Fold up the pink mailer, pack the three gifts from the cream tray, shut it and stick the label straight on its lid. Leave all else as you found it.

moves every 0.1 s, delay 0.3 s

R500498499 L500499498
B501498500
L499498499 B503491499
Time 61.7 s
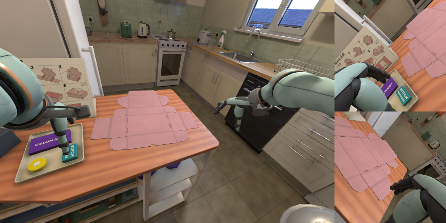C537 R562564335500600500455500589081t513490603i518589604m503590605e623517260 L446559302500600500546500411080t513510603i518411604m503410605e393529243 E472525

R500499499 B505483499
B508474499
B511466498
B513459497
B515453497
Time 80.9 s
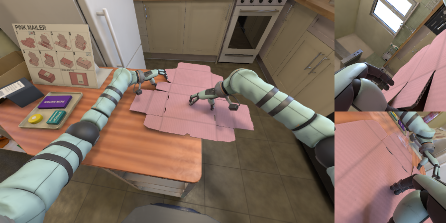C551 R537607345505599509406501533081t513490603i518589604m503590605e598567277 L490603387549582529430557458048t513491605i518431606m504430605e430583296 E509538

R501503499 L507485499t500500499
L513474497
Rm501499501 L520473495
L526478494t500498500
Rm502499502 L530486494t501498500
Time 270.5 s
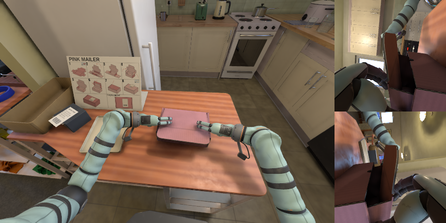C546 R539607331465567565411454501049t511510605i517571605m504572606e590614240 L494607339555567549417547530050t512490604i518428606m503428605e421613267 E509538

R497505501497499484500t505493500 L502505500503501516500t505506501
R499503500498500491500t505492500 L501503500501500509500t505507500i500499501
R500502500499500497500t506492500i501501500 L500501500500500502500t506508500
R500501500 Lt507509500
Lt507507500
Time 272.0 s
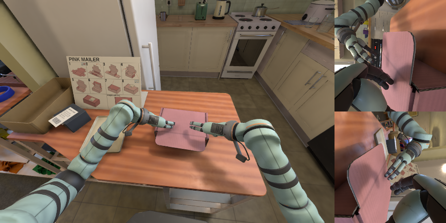C546 R535602326495580559406475525081t513490603i518589604m504590605e589612245 L495609339529578555407511534056t511496604i517428606m503428605e418607277 E509538

R489496499498516509500e470512494 Lt510498500i501501500
R489497499498516509500e481506497 Lt510497500
R489497499497516509500e491502500 Li501502500
R489496500497516509500e493500503 Lt510497500
R489496500498516509500e492500504 L501502499t509497500
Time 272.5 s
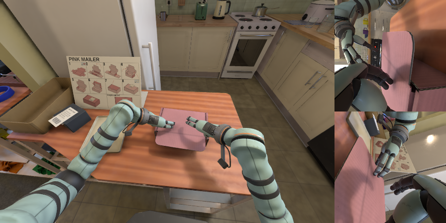C546 R529601326498583556424462553081t513490603i518589604m504590606e576618241 L495609339529578555407511534056t512496604i517427605m503428605e419607277 E509538

R489496499498516509500e492500504 Lt509496500i500502501
R489496499497516509500e490499506
R490497499497516509500e489499507
R490497499497516509500e488499508 Lt509496500
R490497500497516509500e487498509
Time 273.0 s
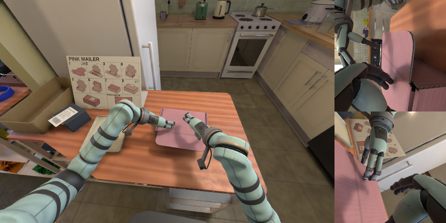C546 R523600326500586551452455575081t513490603i518589604m504590606e571618243 L495609339529578555407511534054t512495604i518428605m503428605e419607277 E509538

R490497500497516509500e486497509
R490498499498515508500e485498507 Lt509496500
R490504499498513507500e488499505
R490513499499509505500e500499503 Lt510495501
R492517499499504503500e508499502
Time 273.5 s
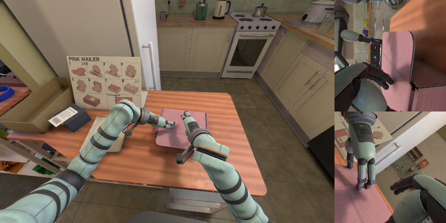C546 R517599326500589546485454588081t513490603i518589604m504590606e563618247 L495609339529578555407511534054t513494604i518428606m503428605e419607277 E509538

R497510499e507499502
R500503500500500500500
Rt501499500 Li500499500
hold
hold
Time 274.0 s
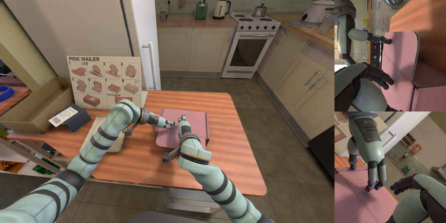C546 R513605326500589545498455589081t512490603i518589604m504590606e564617249 L495609339529578555407511534052t513494605i518429606m503428605e419607277 E509538

R500499499t502500500e505498504
Re521489518 Lt509496500
Re534479532
Re536472537
Re532467537
